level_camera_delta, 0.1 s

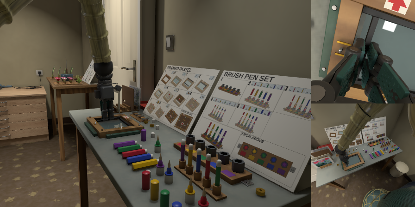R -218 290 1070, 5 100 3, 47 0 -88, 7. Camera 1124, 0 21 98, 100 -2 0

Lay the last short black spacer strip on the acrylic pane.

R499504499498500503493
